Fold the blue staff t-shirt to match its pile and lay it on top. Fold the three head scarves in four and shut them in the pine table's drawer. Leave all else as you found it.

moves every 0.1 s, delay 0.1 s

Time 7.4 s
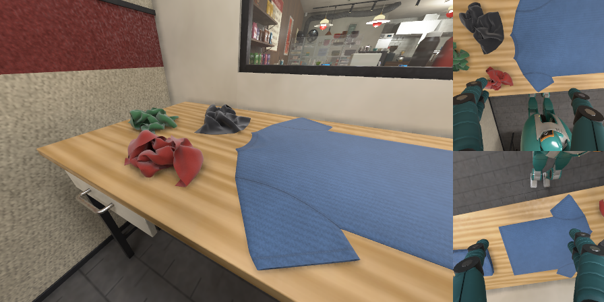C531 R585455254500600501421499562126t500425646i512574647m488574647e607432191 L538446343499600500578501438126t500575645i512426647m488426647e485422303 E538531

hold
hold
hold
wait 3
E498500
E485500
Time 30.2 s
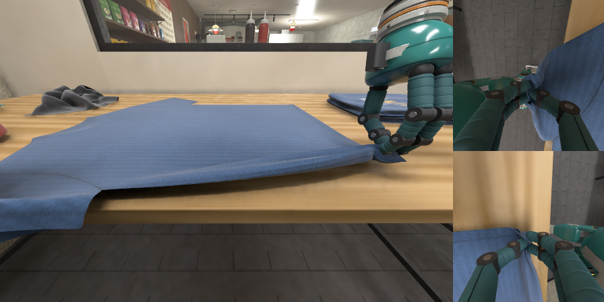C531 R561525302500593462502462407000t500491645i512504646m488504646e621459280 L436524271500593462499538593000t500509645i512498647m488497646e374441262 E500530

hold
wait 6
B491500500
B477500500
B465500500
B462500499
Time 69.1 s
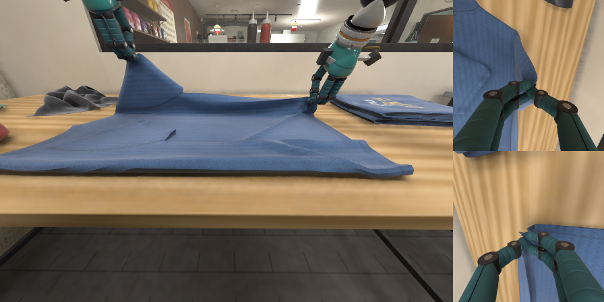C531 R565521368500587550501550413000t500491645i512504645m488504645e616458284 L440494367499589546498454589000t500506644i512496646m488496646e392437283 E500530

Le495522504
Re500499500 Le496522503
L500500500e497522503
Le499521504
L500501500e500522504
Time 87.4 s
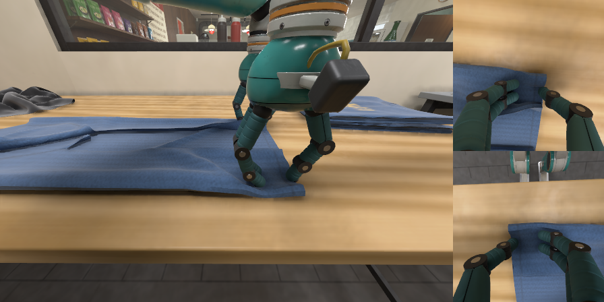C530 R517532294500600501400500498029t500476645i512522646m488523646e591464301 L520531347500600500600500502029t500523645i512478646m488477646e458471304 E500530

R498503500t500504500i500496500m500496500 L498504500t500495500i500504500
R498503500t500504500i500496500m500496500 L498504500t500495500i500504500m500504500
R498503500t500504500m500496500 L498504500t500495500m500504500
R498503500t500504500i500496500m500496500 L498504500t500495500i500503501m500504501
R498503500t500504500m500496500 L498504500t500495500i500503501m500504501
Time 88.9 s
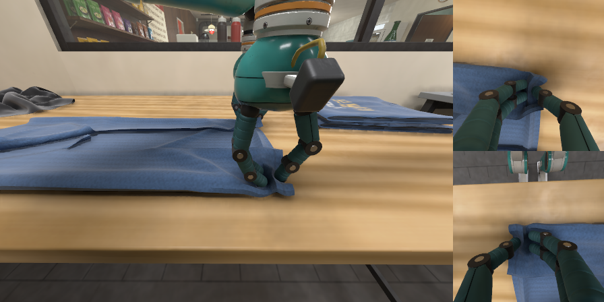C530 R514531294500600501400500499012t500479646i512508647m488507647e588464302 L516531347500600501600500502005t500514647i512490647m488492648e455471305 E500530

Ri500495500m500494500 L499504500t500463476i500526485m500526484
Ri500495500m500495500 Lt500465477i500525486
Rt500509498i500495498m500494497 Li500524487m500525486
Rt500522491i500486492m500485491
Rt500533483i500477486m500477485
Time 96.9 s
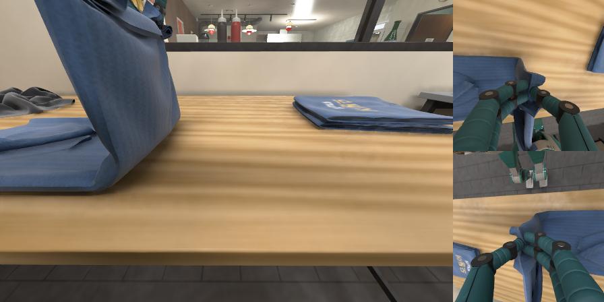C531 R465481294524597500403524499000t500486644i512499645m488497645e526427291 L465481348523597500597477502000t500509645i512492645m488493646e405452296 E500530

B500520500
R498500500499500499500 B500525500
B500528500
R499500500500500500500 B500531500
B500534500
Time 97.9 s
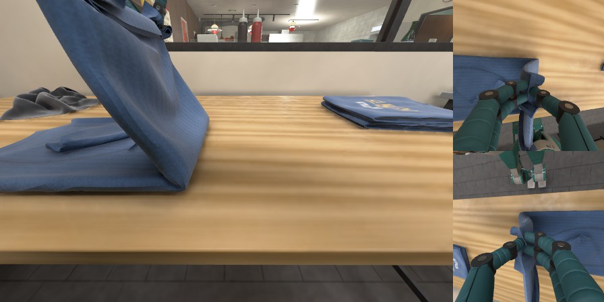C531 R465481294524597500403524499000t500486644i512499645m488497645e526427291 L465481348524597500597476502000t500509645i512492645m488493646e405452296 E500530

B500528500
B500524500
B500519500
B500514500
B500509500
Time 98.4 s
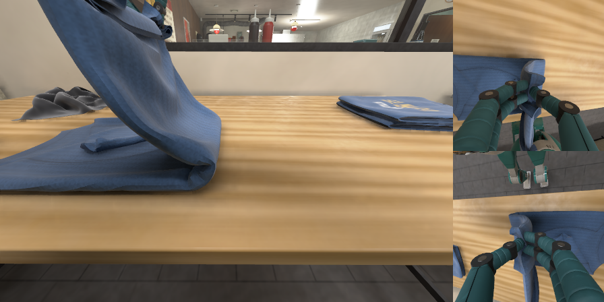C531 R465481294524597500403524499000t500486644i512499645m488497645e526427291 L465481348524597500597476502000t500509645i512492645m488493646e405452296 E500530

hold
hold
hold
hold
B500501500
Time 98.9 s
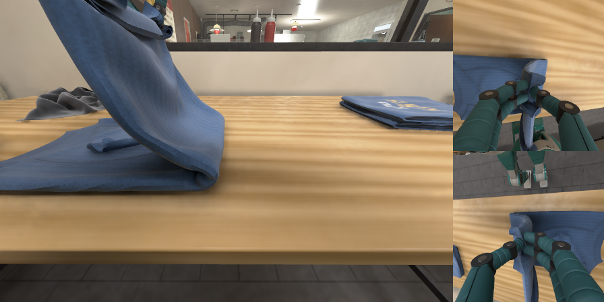C531 R465481294524597500403524499000t500486644i512499645m488497645e525427291 L465481348524597500597476502000t500509645i512492645m488493646e405452296 E500530

R501500500 L501500500
R502500500 L502500500 B500502500
R504500500 L504500500 B500504500
R504500500 L504500500 B500505500
R504500500 L504500500 B500505500
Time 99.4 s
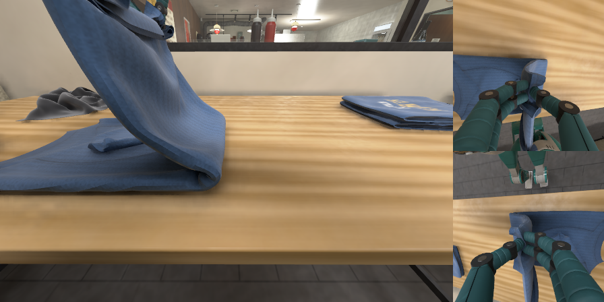C531 R466481294524597500403524499000t500486644i512499645m488497645e526427291 L466481348524597500597476502000t500509645i512492645m488493646e405452296 E500530

R506500500 L506500500 B500506500
R508500500 L508500500 B500507500
R508500500 L508500500 B500508500
R508500500 L508500500 B500509500
R509500500 L509500500 B500510500
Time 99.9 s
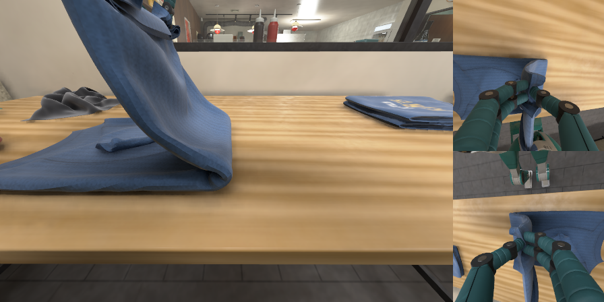C531 R469481294524597500403524499000t500486644i512499645m488497645e530426293 L470481348524597500597476502000t500509645i512492645m488493646e408452297 E500530

R511500500 L511500500 B500510500
R511500500 L512500500 B500511500
R513500500 L512500501 B500512500
R513500500 L512500501 B500513500
R513500500 L513500500 B500514500
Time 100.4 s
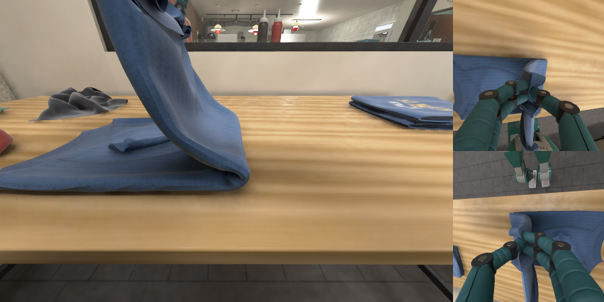C531 R476481294524597500403524499000t500486644i512499645m488497644e537426295 L477481348524597500597476502000t500509645i512492645m488493646e412451299 E500530

R514500500 L515500500 B500514500
R514500500e513497502 L515500500 B500515500
R515500500e515495501 L515500500 B500515500
R516500499 L515500500 B500515500
R516500500 L516499500 B500516500
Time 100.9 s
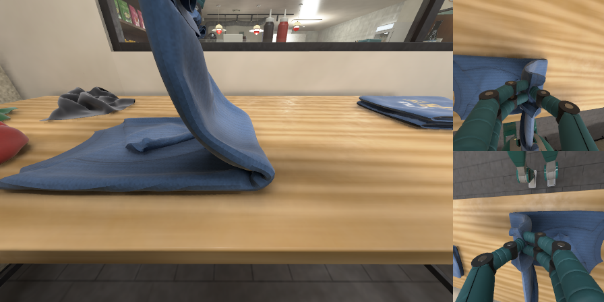C531 R483481295524597500403524499000t500486644i512499645m488497644e544425297 L484481348524597500597476502000t500509645i512492645m488493646e418451301 E500530

R517500500 L517500500 B500516500
R516500500 L516500500 B500516500
R516500500 L517500500 B500517500
R517500500 L517500500 B500517500
R517500500 L517500500 B500517500
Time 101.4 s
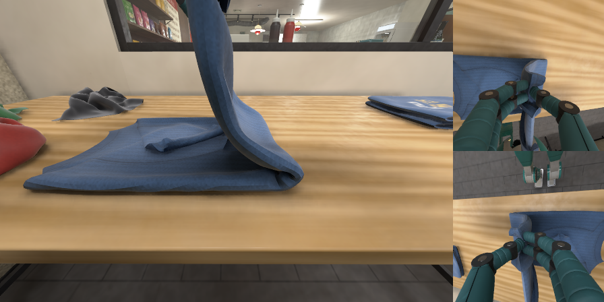C531 R492481295524597500403524499000t500486644i512499645m488497644e553425298 L493481348524597500597476502000t500509645i512492645m488493646e425450303 E500530

R517499500 L517500500 B500517501
R517499500 L517500500 B500517501
R516500500 L516500500 B500516500
R516500500 L516500500 B500516500
R517500500e516498498 L517500500 B500516500
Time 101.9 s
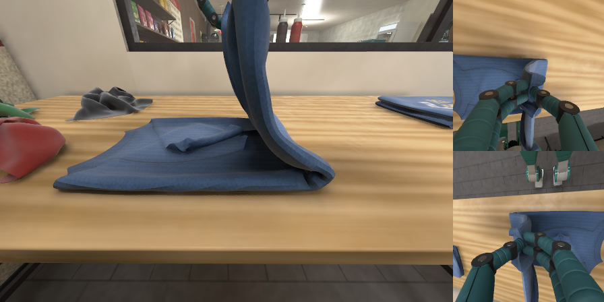C531 R502481295524597500403524499000t500486644i512499645m488497644e563425298 L503481348524597500597476502000t500509645i512492645m488493646e433450304 E500530

R516500500e515497497 L515500500 B500516500
R515500500 L515500500 B500515500
R514500499 L515500500 B500515500
R514500500 L515499500 B500514500
R514500500 L513500500 B500514500
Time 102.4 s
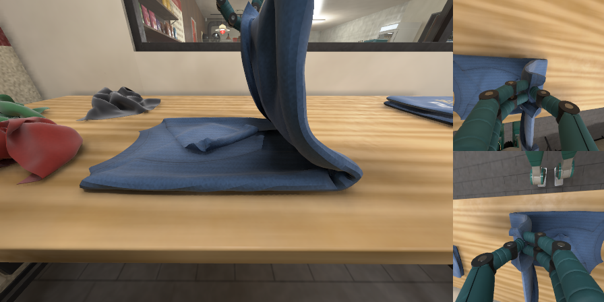C531 R510481295524597500403524499000t500486644i512499645m488497644e572424297 L511481348524597500597476502000t500509645i512492645m488493646e441449305 E500530

R513500500 L513500501 B500513500
R512500500 L513500500 B500512500
R512500500 L512500500 B500512500
R512500500 L511500500 B500511500
R510500500 L509500500 B500510500
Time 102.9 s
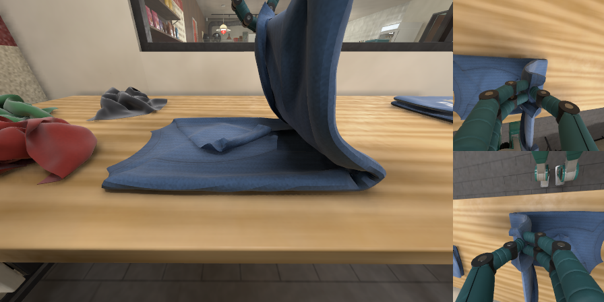C531 R518481295524597500403524499000t500486644i512499645m488497644e579425296 L519481348524597500597476502000t500509645i512492645m488493646e448448305 E500530

R509500500 L509500500 B500509500
R508500500 L509500500 B500508500
R507500500 L507500500 B500507500
R506500500 L506500500 B500506500
R505500500 L505500500 B500506500
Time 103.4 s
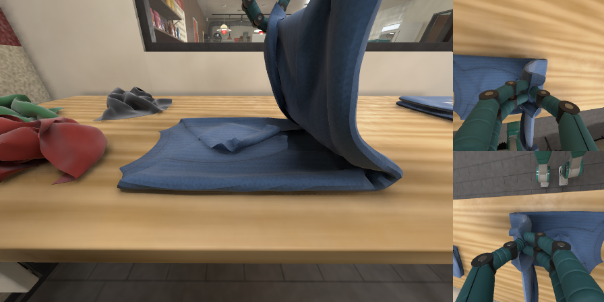C531 R522481295524597500403524499000t500486644i512499645m488497644e584426295 L523481348524597500597476502000t500509645i512492645m488493646e453447304 E500530

R504500500 L504500500 B500505500
R503500500 L503500500 B500503500
L503500500 B500502500
R502500499
hold
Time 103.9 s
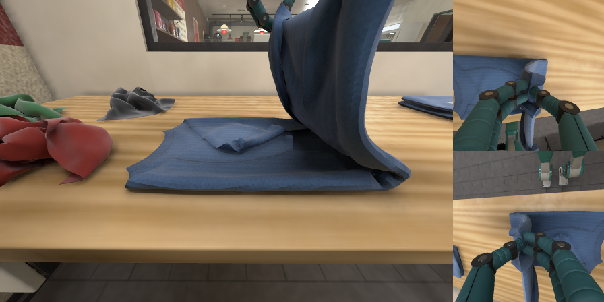C531 R524481295524597500403524499000t500486644i512499645m488497644e586426294 L525481348524597500597476502000t500509645i512492645m488493646e455447304 E500530

hold
hold
L500500500
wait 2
R496502500500500499500 L496502500500500499500
R492505500500500498500 L492505500500500498500
R485508501500500497500e480495504 L485508501500500496500
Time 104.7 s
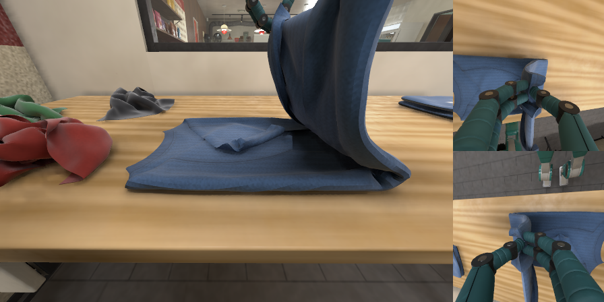C531 R523482295525597500403525499000t500486644i512499645m488497644e585426295 L524482348525597500597475502000t500509645i512492645m488493646e454447304 E500530

R481511501500500495500e472489503 L481511501500500495500
R479513500500500494500 L478513500500500495500
R479513501500500495500 L479513500500500495500
R480514501500500495500 L479515501500500495500
R480514501501500495500 L480514501500500494500
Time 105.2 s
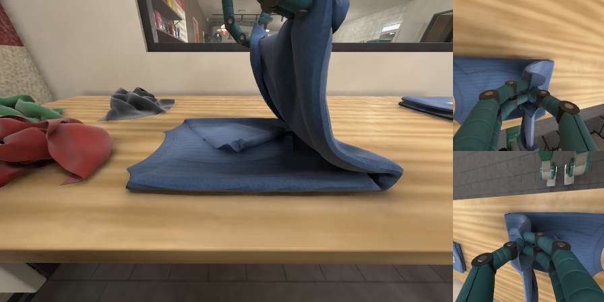C531 R513488295534594500406534499000t500487644i512499645m488496644e570425298 L514489348533594501594467502000t500509645i512492645m488493646e439455305 E500530

R480515500501500495500 L480514500500500494500
R480515500500500495500e470505502 L480515500500500495500
R481516500500500495500e468500498 L481516501500500495500
R481515500500500495500e468499496 L481516501500500495500
R481516500500500495500e469502496 L481516501500500494500
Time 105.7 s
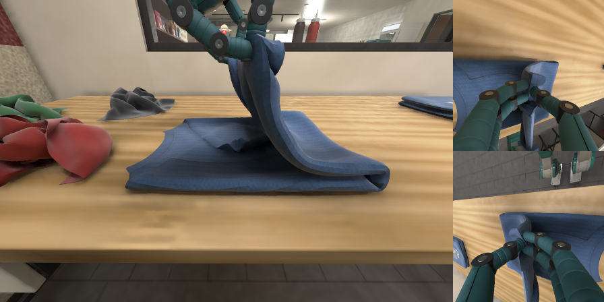C531 R503497295544590500410544499000t500487644i512499645m488496644e552427299 L503497348543590501590457502000t500509645i512493645m488493646e423463303 E500530

R481516501501499495500e468508497 L481516501500500494500
R482517501501499494500 L481517500500500494500
R483518500500500494500 L482518500500500494500
R483518500500500494500e467512493 L483518501500500493500
R483518500500500494500e465506488 L483519500500500493500
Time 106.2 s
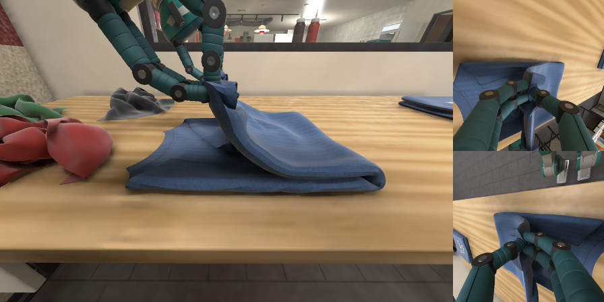C531 R493506295554584500416554499000t500487644i512499645m488496644e534433297 L494506349553585501585447501000t500509645i512493645m488493646e410473298 E500530

R483518500500500494500e468511489 L483519500500500493500
R484519500501500494500e470518491 L484519500501500493500
R485520500501500494500 L485520500500500494500
R485519500500500494500 L485519500500500494500
R489515500500500495500e479515489 L488516500500500495500
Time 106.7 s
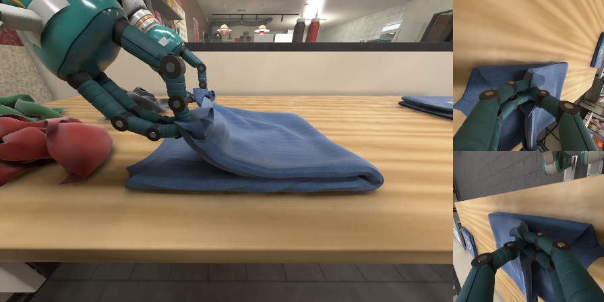C531 R483517295565576501424565499000t500487644i512499645m488496644e514444290 L484517348565576501576435501000t500509645i512492645m488493646e400484290 E500530

R492510500500499497500e486508491 L493510501
Re493502495 L497504500500500499500
hold
hold
hold
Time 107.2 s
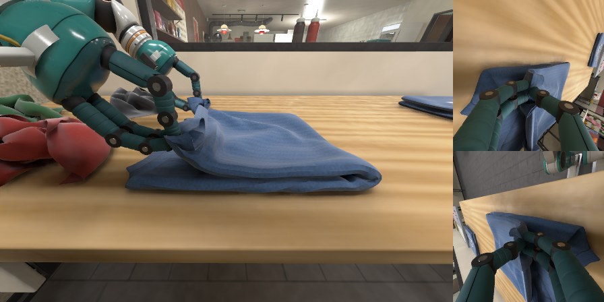C531 R481520295567575501426567498000t500487644i512499645m488496644e510445288 L482520349567574501574433501000t500509645i512493645m488493646e398486289 E500530

hold
R497501500 L498500501
R493502500500501499500 L496501501
R490503500 L493502500500499499500
R488503500501500499500 L491502500
R486503500 L490502500500500499500
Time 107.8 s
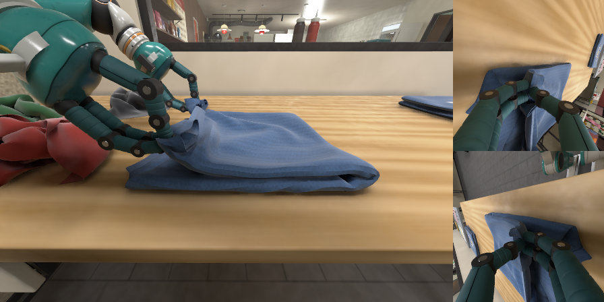C531 R478521295567574501426567499000t500487644i512499645m488496644e508448286 L480521349567574501574433502000t500509645i512493645m488493646e397486288 E500530

R487503501500500499500 L490502500500500499500
R487503501500500498500 L490503500500500499500
R487503500 L491502501501500499500
R489502500 L493502500
R493501500 L495502500500500499500
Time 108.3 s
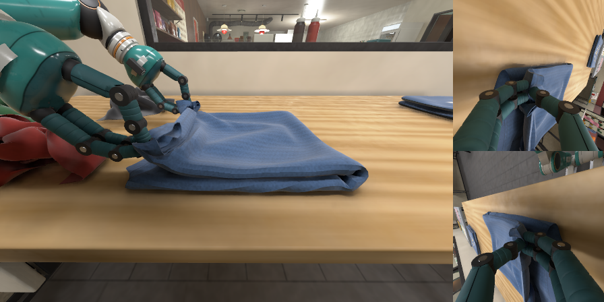C531 R471522295569572501428569499000t500487644i512499645m488496644e500455280 L475522349569573502573431501000t500509645i512493645m488493646e395487285 E500530

R496501500
L499500500
R500500500
hold
hold
R500500500500500499500i500479487 Lt500468479m500524486
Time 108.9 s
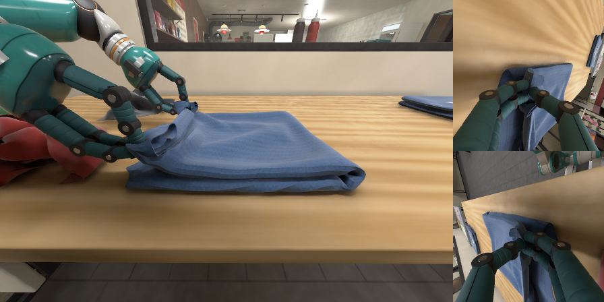C531 R470523295569572501428569499000t500487644i512499645m488496644e498457278 L474522349569572502572431501000t500509645i512493645m488493646e394487285 E500530

Rt500520489i500488492m500490492 L500499500t500477486i500515492m500516491
R500500500t500505498i500506499m500509500 Lt500497496i500500498m500500497
R500499500t500494502i500519502m500522502 L501499500t500511500i500489501m500488500
Rt500491502i500520502m500523502 L501499500t500513501i500487502m500487501
R500499500t500489503i500518502m500518502 L500499500t500514502i500488502m500487502
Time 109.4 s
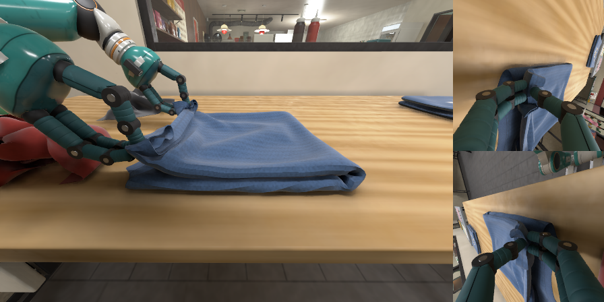C531 R470522295570572501428570499007t500486644i512510645m488509645e498457277 L474522349569572502572431501009t500513644i512487645m488487645e394487285 E500530

Rt500495501i500508501m500508501 L500499500t500506501i500495501m500494501
R500499500i500502500m500502500 L500499500t500501500i500499500m500499500
Ri500499500m500499500
hold
Ri500499500
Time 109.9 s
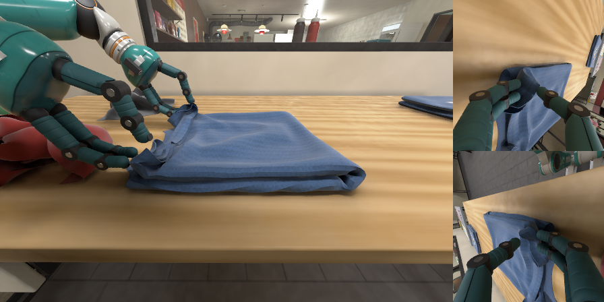C531 R470522295570572501428570499025t500478646i512521647m488521646e498457277 L474521349569572502572431501025t500522646i512480647m488479647e394487285 E500530

Ri500499500
L499500500
R498498500499499501500 L497499500499501500500
R495496500499499503500 L493498500499501501500
R491493500500500506500 L488496500500500503500
R489490500500500508500 L484494500500500504500
R492486500500500511500e511475509 L488491499500500507500
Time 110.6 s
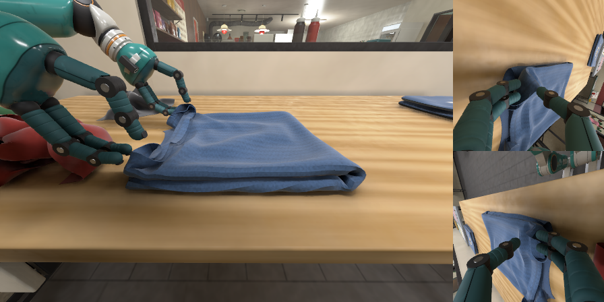C531 R467520295566575501425566498025t500478646i512520647m488520646e498455278 L471520349568574501573432501025t500522646i512480647m488480647e393485284 E500530

R496483500499500513500 L494488500500500510500
R500481500499500515500 L500485500500501512500
R503481500499500515500 L502484500499501513500
R505481501500500514500 L504481500499500513500
R506482500500501513500 L504479500500500513500
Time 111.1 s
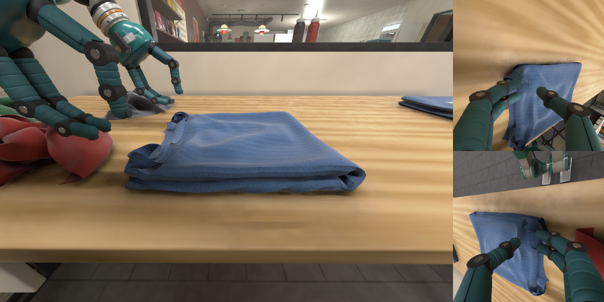C531 R465512295546589501411546497025t500478646i512520647m488520646e510440286 L468514349553585500585447501025t500522646i512480647m488480647e394477288 E500530

R508483499499501512500 L505480500500500512500
R510483500499500511500 L506481500500500511500
R511484501499500510500e532481508 L508481500500500510500
R511486500500500509500e528484506 L508482501500500509500
R509490500500500506500 L506486500499500506500
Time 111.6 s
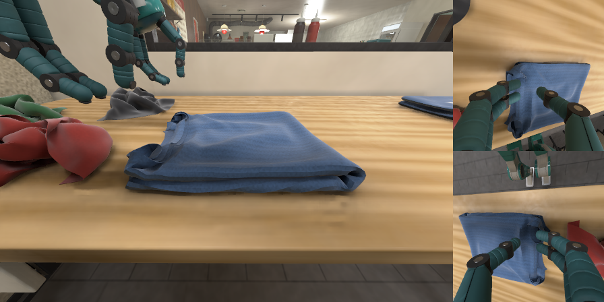C531 R469502296524597500403524498025t500478646i512520647m488520646e528429293 L470503349533594500594467501025t500522646i512480647m488480647e402466294 E500530

R507494500499500504500 L504492500499500504500
hold
L500499500
R500500500
hold
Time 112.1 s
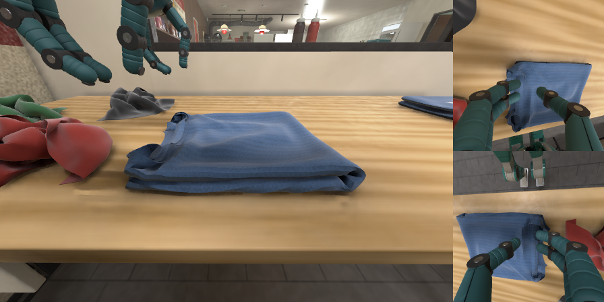C531 R472499296517598500402517497025t500478646i512520647m488520646e535426295 L472499349526597500596474502025t500522646i512480647m488480647e406463297 E500530

hold
B499497499
B498492496
B497487493
B496481491
B495476489
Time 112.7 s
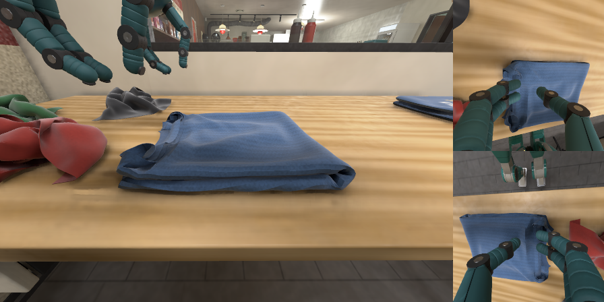C531 R472499296518598500402518497025t500478646i512520647m488520646e535426295 L472499349527596500596473501025t500522646i512480647m488480647e406463297 E500530

B493473487
B492470486
B492467485
B492466483
B491465483
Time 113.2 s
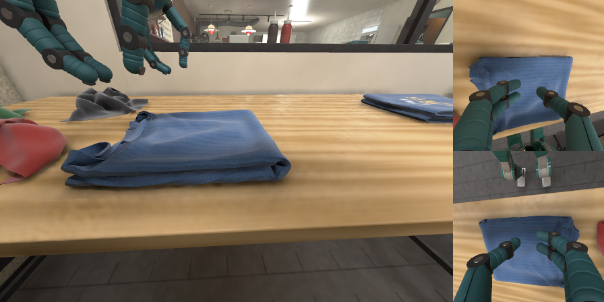C530 R472499296518598500402518497025t500478646i512520647m488520646e535426295 L472499349526596500596474501025t500522646i512480647m488480647e406463297 E500530

B491465483
B492466484
B493469485
B493472486
B494475488
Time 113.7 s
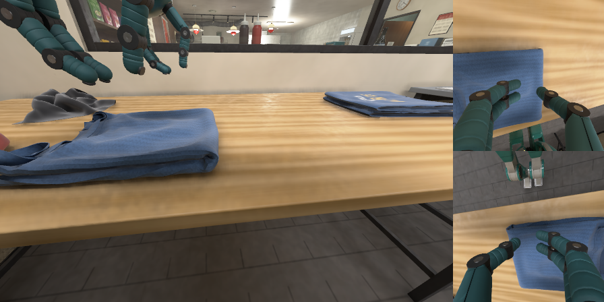C530 R472499296517598500402517497025t500478646i512520647m488520646e535426295 L472499349526597500597474501025t500522646i512480647m488480647e406463297 E500530

B495479490
B496484492
B497489495
B499495498
L499500500
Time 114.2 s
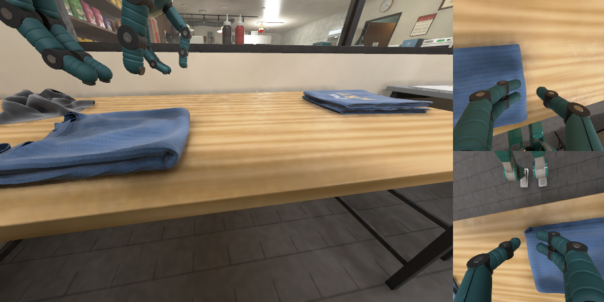C531 R472499296517598500402517497025t500478646i512520647m488520646e535426295 L472499349526597500597474501025t500522646i512480647m488480647e406463297 E500530

hold
hold
hold
R501500500t500499500i500501500m500501500 Lt500501500i500499500m500499500
R502500502501500502500t500491500i500510500m500510500 L501500502501500503500t500509500i500491500m500491500
